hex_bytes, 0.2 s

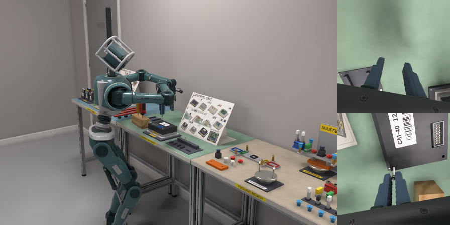R -50 745 2540, 0 100 0, -80 0 -60, 8. L 23 776 2750, 1 100 -1, 22 -1 -98, 35. Base. Camera 880, 0 28 96, 100 0 0

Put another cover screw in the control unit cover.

7F9802846800800800FFF800800800800800800AE8800800800
